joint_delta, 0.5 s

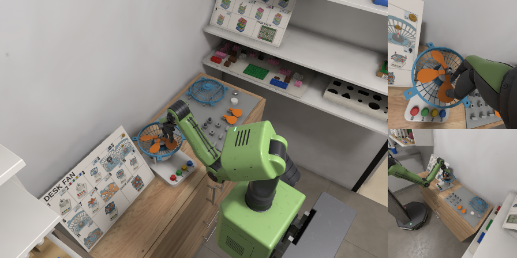R joints 37 7 102 -114 17, 573 -211 987, -17 9 -98, 93 -32 -19, 15, tips 15 26 124, 15 68 125, 6 44 74, -10 40 66. Torso joints 711. Base. Camera -74 415 2041, 42 -52 -74, -77 -64 1

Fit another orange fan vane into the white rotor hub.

R508538552508520499t500500500i500500500m500500500r500500500
